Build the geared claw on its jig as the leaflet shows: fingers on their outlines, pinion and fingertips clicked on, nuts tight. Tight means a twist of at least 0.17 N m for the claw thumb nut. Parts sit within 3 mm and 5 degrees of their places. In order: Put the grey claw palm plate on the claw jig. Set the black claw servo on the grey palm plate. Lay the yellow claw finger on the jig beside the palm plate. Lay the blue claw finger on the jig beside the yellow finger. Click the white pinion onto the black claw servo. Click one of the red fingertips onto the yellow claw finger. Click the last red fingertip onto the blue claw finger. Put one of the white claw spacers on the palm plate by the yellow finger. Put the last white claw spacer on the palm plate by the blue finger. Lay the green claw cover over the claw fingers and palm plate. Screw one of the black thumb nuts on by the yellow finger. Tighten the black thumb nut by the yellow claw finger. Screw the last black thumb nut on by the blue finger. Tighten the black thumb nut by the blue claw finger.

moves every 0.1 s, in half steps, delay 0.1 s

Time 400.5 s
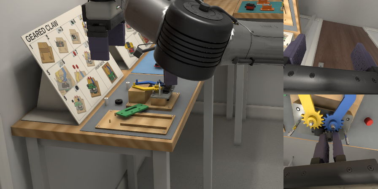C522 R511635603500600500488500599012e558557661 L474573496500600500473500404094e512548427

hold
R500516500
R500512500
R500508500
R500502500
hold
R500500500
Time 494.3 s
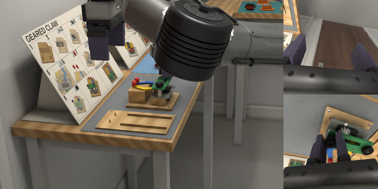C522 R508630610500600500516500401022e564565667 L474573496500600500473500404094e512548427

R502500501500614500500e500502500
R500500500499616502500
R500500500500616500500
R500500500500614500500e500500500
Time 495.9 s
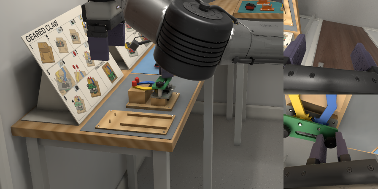C522 R508630610499600499490500599022e565567667 L474573496500600500473500404094e512548426

R500500500500614500500e499502502
R500500500498614499500
R500500500498614499500e498500499
R500500500498614499500
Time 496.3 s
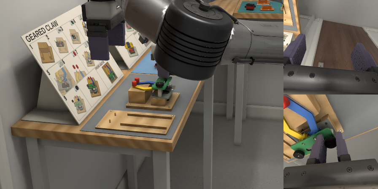C522 R508630610499600500565500576022e564568667 L474573496500600500473500404094e512548427

R500500500500614500500
R500500500500614500500e499502502
R500500500500610500510
R500500500500586500509
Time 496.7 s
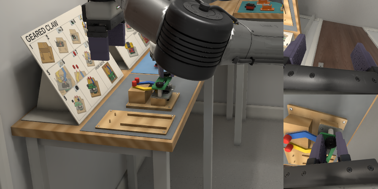C522 R508630610500600500600500506022e564568667 L474573495500600500473500404094e512548427

R500500500500556500500
R500500500500512500500
R500500500500474500500
R500500500500430500500e499494502
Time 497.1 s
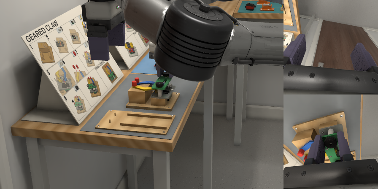C522 R508630610500600500594500465032e564569667 L474573495500600500473500404094e512548427

R500500500500400500500
R500500500500386500500
R500500500500384500500e499496502
R500500500500384500500
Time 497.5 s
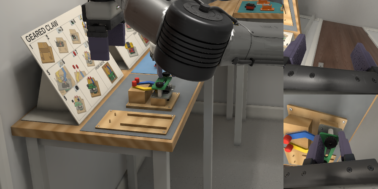C522 R508630610500600500597500526031e564568667 L474573496500600500473500404094e512548427

R500500500501384503500
R500500500501384503500e500494500 Le500502500
R500500500500384500500
R500498500501384498500
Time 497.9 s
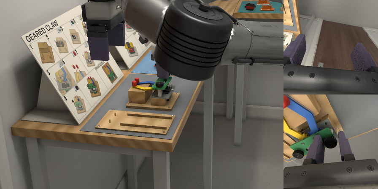C522 R508630610499600500547501588031e565568667 L474573495500600500473500404094e512548427

R500500500500384500500
R500500500500382500500e500498500
R500502500502384501500
R500500500502384501500
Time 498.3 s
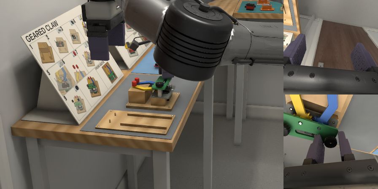C522 R508630610500600499467500595031e565567667 L474573496500600500473500404094e512548427

R500502500500384500500e500494500 Le502500501
R500500500500384500500
R500498500500384500500
R500498500500382500500
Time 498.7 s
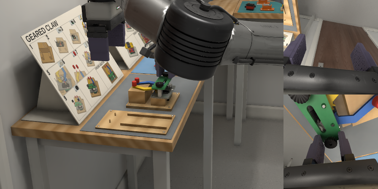C522 R508630610499600500409500541031e564566667 L474573495500600500473500404094e513548427

R500500500500384500500e500496500
R500500500502384501500
R500500500502384501500
R500502500500384500500
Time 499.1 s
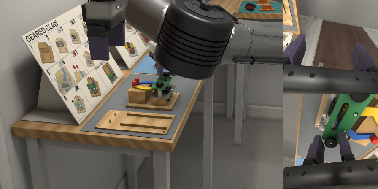C522 R508630610499600500408499461031e564566667 L474573496500600500473500404094e513547427

R500500500500384500500e500494500
R500498500502384501500
R500498500502382501500
R500502500501384498500
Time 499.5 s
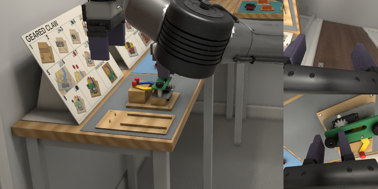C522 R508630610500600499457499410031e564565667 L474573495500600500473500404094e513547426

R500502500501388498469
R500500500500412500500
R500498500500440500500e500492500
R500500500500470500500
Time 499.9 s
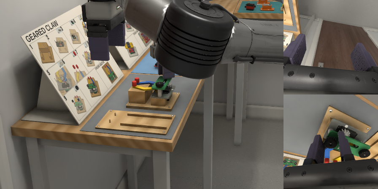C522 R508630610500600500540500408026e564566667 L474573495500600500473500404094e513547426

R500500500
hold
hold
R500500500500518500500
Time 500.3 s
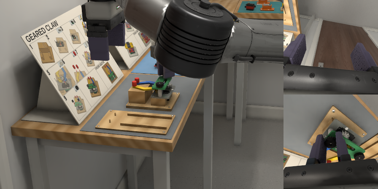C522 R508630610500600500551500414023e564565667 L474573496500600500473500404094e513547426

R500500500500540500500
R500500500500572500500
R500500500500598500500
R500500500500612500500e500498500 Le502500501
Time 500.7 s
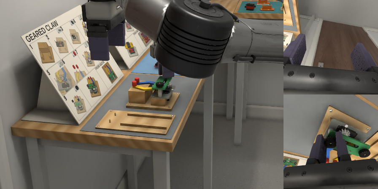C522 R508630610500600500527500404023e564565667 L474573495500600500473500404094e513547426

R500500500500616500500
R500500500500616500500
R500500500500618500500
R500500500500618500500e500502500
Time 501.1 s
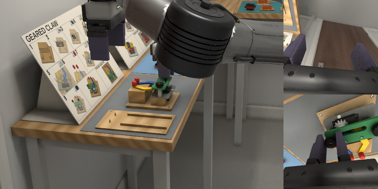C522 R508630610500600500449500414023e564566667 L474573496500600500473500404094e513547427

R500500500500616500500 Le497506501
R500500500498616499500
R500500500498616499500
R500500500500616500500e500498500
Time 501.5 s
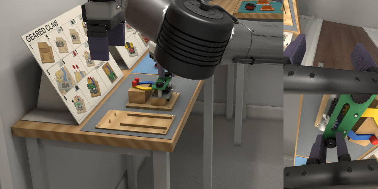C522 R508630610500600500402500479023e564566667 L474573496500600500473500404094e513548427

R500500500500616500500
R500500500499618502500
R500500500499618502500
R500500500497618501500e502500501
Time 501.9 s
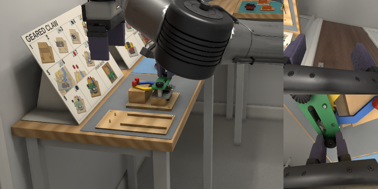C522 R508630610500600500418500557023e564567667 L474573496500600500473500404094e513547427

R500500500498616499500
R500500500498616499500
R500500500500616500500
R500500500500616500500e500498500 Le500502500
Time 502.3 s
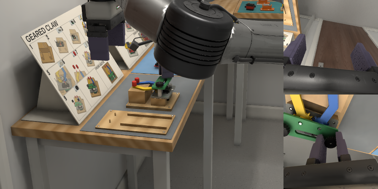C522 R508630610500600500486500599023e564567667 L474573496500600500473500404094e513547426

R500500500500616500500
R500500500500616500500
R500498500499616502500
R500498500499616502500e501502503
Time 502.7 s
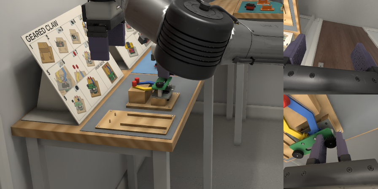C522 R508630610500600500563500578023e564568667 L474573496500600500473500404094e513548426

R500498500498618499500
R500500500498618499500e498500499
R500500500498612499510
R500498500500588500508
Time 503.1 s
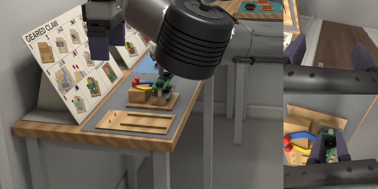C522 R508630610500600500600500506023e564568667 L474573496500600500473500404094e513548427

R500498500500556500500
R500498500500512500500
R500500500500472500500
R500502500500432500500e499494502
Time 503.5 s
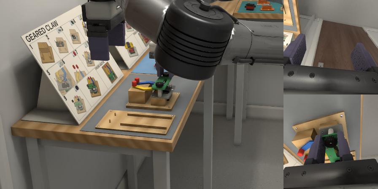C522 R508630610500600500594500465032e564569667 L474573495500600500473500404094e513548427

R500502500500402500500
R500500500500386500500
R500498500500384500500
R500498500500384500500e499494502
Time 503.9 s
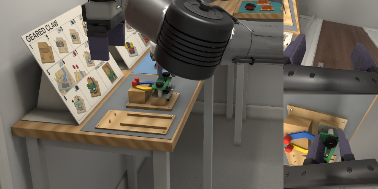C522 R508630610500600500599500515031e564568667 L474573496500600500473500404094e513548427

R500500500502384501500
R500500500502382501500
R500502500500382500500
R500500500500384500500e500494500 Le502500501
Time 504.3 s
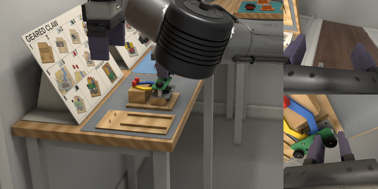C522 R508630610499600500547500588031e564568667 L474573496500600500473500404094e513547426

R500500500500384500500
R500498500500384500500
R500498500500384500500
R500500500500384500500e500494500
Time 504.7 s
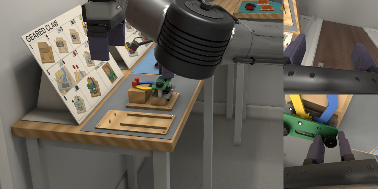C522 R508630610500600500468500595031e564567667 L474573496500600500473500404094e513547427

R500502500500384500500
R500500500500384500500
R500500500502384501500
R500500500502384501500e500494500
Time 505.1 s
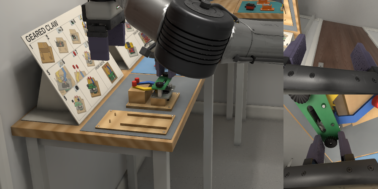C522 R508630610500600499409500541031e564567667 L474573496500600500473500404094e513547426

R500500500500384500500
R500500500500382500500
R500500500500384500500
R500500500500384500500e500494500
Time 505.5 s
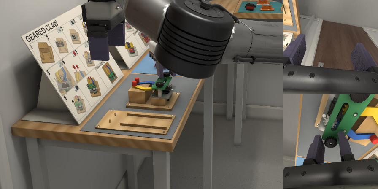C522 R508630610500600500404500471031e564566667 L474573495500600500473500404094e513547426

R500500500500384500500
R500500500502384501500
R500500500502384501500
R500500500500382500500e500494500
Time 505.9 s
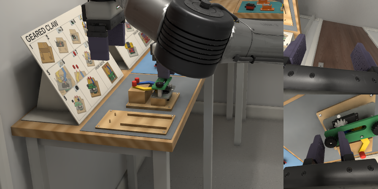C522 R508630610500600499456499410031e564566667 L474573496500600500473500404094e513547426

R500500500500388500469
R500500500502412501500
R500500500502440501500
R500500500500470500500
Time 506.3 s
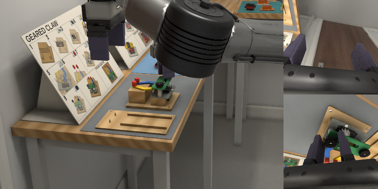C522 R508630610499600500539500408031e564565667 L474573496500600500473500404094e513547426

hold
hold
hold
R500500500500518500500
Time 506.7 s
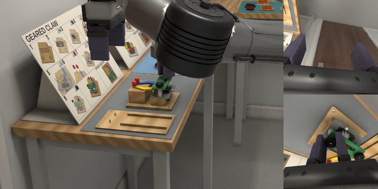C522 R508630610499600500551500414023e564565667 L474573495500600500473500404094e513547426

R500500500500540500500
R500500500500572500500
R500500500498598499500e500498500 Le500502500
R500500500498612499500
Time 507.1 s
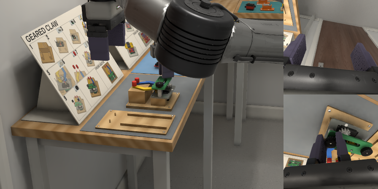C522 R508630610499600500526500404023e564566667 L474573496500600500473500404094e513547426

R500500500498616499500
R500500500500616500500
R500500500498618499500e500500500
R500500500498618499500 Le496508503
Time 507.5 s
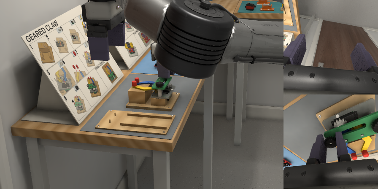C522 R508630610500600500441500420023e564566667 L474573495500600500473500404094e513547426

R500500500498616499500
R500500500500616500500e500502500
R500500500499616502500
R500500500500616500500
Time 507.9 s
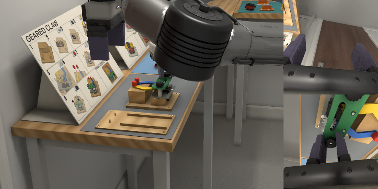C522 R508630610500600500401500489023e564566667 L474573495500600500473500404094e512548427

R500500500500618500500e500502500
R500500500500618500500
R502500501499616502500e502500501
R502500501497616501500
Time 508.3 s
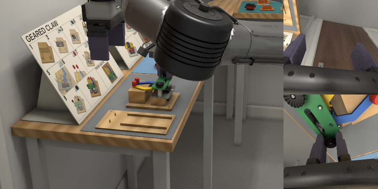C522 R508630610500600500425500566023e564567667 L474573496500600500473500404094e512548427

R502500501498616499500
R500500500498616499500e497498496
R500500500500616500500
R502500501500616500500
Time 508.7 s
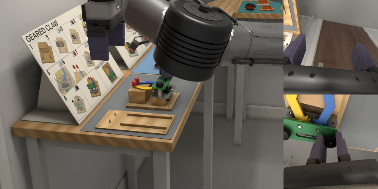C522 R508630610499600500496500600023e564567667 L474573495500600500473500404094e512548427

R502498501500616500500
R502500501498616499500
R500500500498618499500e500496500
R500500500498618499500
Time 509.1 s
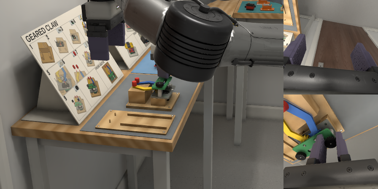C522 R508630610499600500570501571023e565568667 L474573495500600500473500404094e512548427

R500498500499616497500
R500500500498616499500
R500498500500612500510
R500498500500588500509e499498502
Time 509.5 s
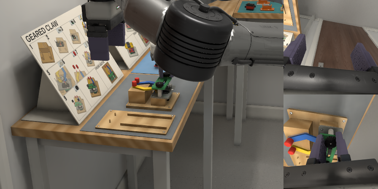C522 R508630610500600500600500497023e565568667 L474573496500600500473500404094e512548427

R500498500500556500500
R500500500500514500500
R500500500500474500500
R501500498500430500500
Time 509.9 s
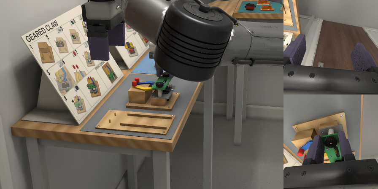C522 R508630610500600500594500465032e564568667 L474573496500600500473500404094e512548427

R500500500500400500500
R500500500500386500500e499496502
R500500500500384500500
R500500500500384500500
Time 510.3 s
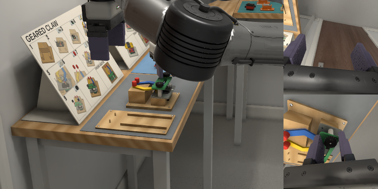C522 R508630610500600500594500535032e565568667 L474573496500600500473500404094e512548427

R500500500502384501500e501492498
R500500500502384501500
R500498500500384500500
R500500500500384500500
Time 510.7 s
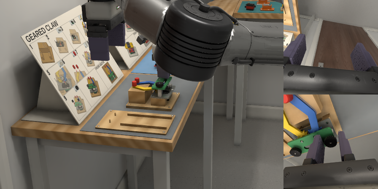C522 R508630610499600500548500588032e564567667 L474573495500600500473500404094e512548427

R500500500500384500500
R500502500500382500500e500496500
R500500500500382500500
R500500500502384501500
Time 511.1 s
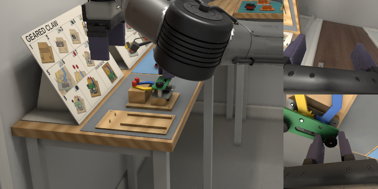C522 R508630610500600499468500595032e564567667 L474573496500600500473500404094e512548427

R500500500502384501500
R500500500500384500500e498494499 Le502500501
R500500500500384500500
R500500500500384500500
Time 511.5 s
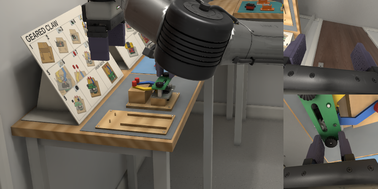C522 R508630610500600500405500532032e564566667 L474573495500600500473500404094e512548427

R500498500500382500500
R500500500500384500500e500494500
R500500500502384501500
R500500500502384501500
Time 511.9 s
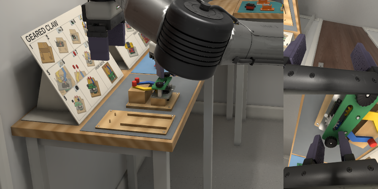C522 R508630610500600499412499452032e564566667 L474573496500600500473500404094e513548427

R500502500500384500500
R500500500500384500500e500496500
R500500500502382501500
R500498500502382501500
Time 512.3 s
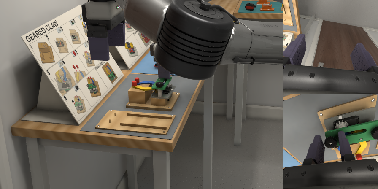C522 R508630610500600499475499403032e564566667 L474573495500600500473500404094e513547427

R500500500501388498468
R500500500501412498500
R500500500500442500500
R500500500500470500500
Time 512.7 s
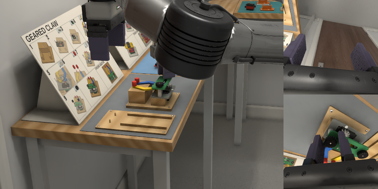C522 R508630610500600500539500408032e564566667 L474573495500600500473500404094e513547426

hold
hold
hold
R500500500500518500500e500494500
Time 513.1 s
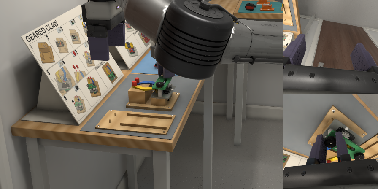C522 R508630610500600500551500414023e564566667 L474573496500600500473500404094e513547426

R500500500500540500500
R500500500500572500500
R500500500500598500500
R500500500500614500500e500496500
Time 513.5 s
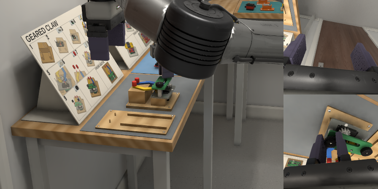C522 R508630610500600500518500402023e564565667 L474573496500600500473500404094e513547426

R500500500500618500500
R500500500500616500500
R500500500500616500500
R500500500500616500500e502500501
